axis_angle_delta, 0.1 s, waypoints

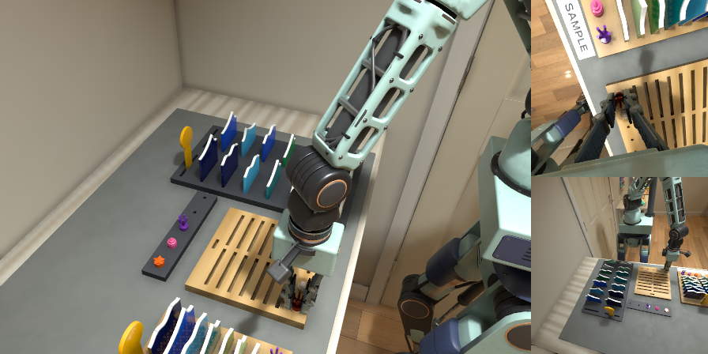R 373 291 52, 1 0 -100, 100 1 1, 17. Base. Camera 308 710 688, 23 -72 -65, -94 -34 4

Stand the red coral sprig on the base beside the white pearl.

position: 0.0 -0.1 -0.1; rotation: -0.22 0.85 0.48 0.7; gripper: 2.7
base: 0.0 0.0 0.0
